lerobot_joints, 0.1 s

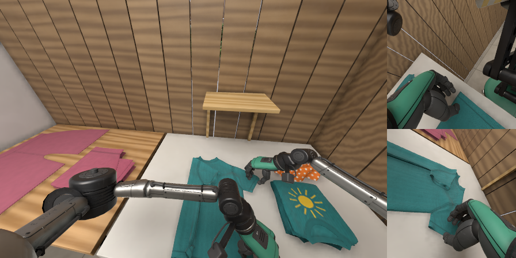R joints 49 50 -51 91 82 -58 -32, 532 -192 843, -1 0 -100, 54 84 0, 25, tips 15 27 124, 21 67 125, 4 67 125, -12 67 122, -28 70 109. L joints 65 19 -86 111 76 -63 -28, 260 -120 850, 1 4 -100, 41 91 4, 25, tips 15 -27 124, 21 -66 126, 4 -67 125, -13 -68 122, -28 -69 109. Torso joints 267. Base. Camera 136 14 1341, 83 13 -54, 15 -99 -2
{"right_j1.pos": 49.2, "right_j2.pos": 50.4, "right_j3.pos": -51.0, "right_j4.pos": 90.7, "right_j5.pos": 81.6, "right_j6.pos": -57.8, "right_j7.pos": -32.3, "right_grip.pos": 26, "right_thumb_x.pos": 15.3, "right_thumb_y.pos": 26.6, "right_thumb_z.pos": 123.9, "right_index_x.pos": 21.0, "right_index_y.pos": 67.1, "right_index_z.pos": 125.2, "right_middle_x.pos": 4.2, "right_middle_y.pos": 66.5, "right_middle_z.pos": 125.2, "right_ring_x.pos": -12.5, "right_ring_y.pos": 67.5, "right_ring_z.pos": 121.6, "right_little_x.pos": -27.9, "right_little_y.pos": 69.6, "right_little_z.pos": 109.2, "left_j1.pos": 64.9, "left_j2.pos": 19.3, "left_j3.pos": -86.2, "left_j4.pos": 110.7, "left_j5.pos": 76.4, "left_j6.pos": -62.6, "left_j7.pos": -28.4, "left_grip.pos": 26, "left_thumb_x.pos": 14.9, "left_thumb_y.pos": -26.9, "left_thumb_z.pos": 124.3, "left_index_x.pos": 20.9, "left_index_y.pos": -66.3, "left_index_z.pos": 125.5, "left_middle_x.pos": 3.8, "left_middle_y.pos": -67.0, "left_middle_z.pos": 125.5, "left_ring_x.pos": -12.6, "left_ring_y.pos": -67.7, "left_ring_z.pos": 121.6, "left_little_x.pos": -27.9, "left_little_y.pos": -69.4, "left_little_z.pos": 109.1, "t1.pos": 266.7, "forward.pos": 0.0, "left.pos": 0.0, "turn_left.pos": 0.0}

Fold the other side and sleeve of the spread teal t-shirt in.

{"right_j1.pos": 49.0, "right_j2.pos": 49.5, "right_j3.pos": -51.3, "right_j4.pos": 89.3, "right_j5.pos": 81.3, "right_j6.pos": -57.3, "right_j7.pos": -33.2, "right_grip.pos": 26, "right_thumb_x.pos": 15.4, "right_thumb_y.pos": 26.9, "right_thumb_z.pos": 123.8, "right_index_x.pos": 21.0, "right_index_y.pos": 67.1, "right_index_z.pos": 125.2, "right_middle_x.pos": 4.4, "right_middle_y.pos": 66.3, "right_middle_z.pos": 125.0, "right_ring_x.pos": -12.4, "right_ring_y.pos": 67.5, "right_ring_z.pos": 121.6, "right_little_x.pos": -27.9, "right_little_y.pos": 69.7, "right_little_z.pos": 109.2, "left_j1.pos": 63.2, "left_j2.pos": 19.6, "left_j3.pos": -86.7, "left_j4.pos": 110.3, "left_j5.pos": 75.6, "left_j6.pos": -60.7, "left_j7.pos": -28.9, "left_grip.pos": 26, "left_thumb_x.pos": 14.7, "left_thumb_y.pos": -27.6, "left_thumb_z.pos": 124.8, "left_index_x.pos": 20.8, "left_index_y.pos": -65.8, "left_index_z.pos": 125.9, "left_middle_x.pos": 3.8, "left_middle_y.pos": -67.1, "left_middle_z.pos": 125.5, "left_ring_x.pos": -12.5, "left_ring_y.pos": -67.7, "left_ring_z.pos": 121.6, "left_little_x.pos": -27.9, "left_little_y.pos": -69.6, "left_little_z.pos": 109.1, "t1.pos": 266.7, "forward.pos": 0.2, "left.pos": -0.1, "turn_left.pos": 0.0}
